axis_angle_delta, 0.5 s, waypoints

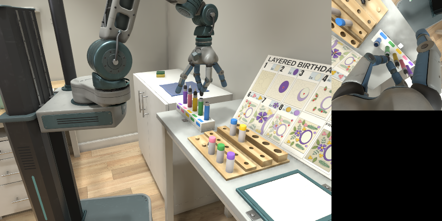R 483 -1 158, 0 0 -100, -23 97 0, 2, tips 0 -10 157, 101 0 154, 0 11 157, -101 0 154. Base. Camera 255 -813 406, 9 92 -38, 99 -11 -3

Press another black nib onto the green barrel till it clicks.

position: 0.0 0.0 -1.4; gripper: 0.0; thumb: 0.0 0.5 -0.2; index: 0.0 0.0 0.0; middle: 0.0 -0.7 -0.4; ring: 0.0 0.0 0.0
base: 0.0 0.0 0.0
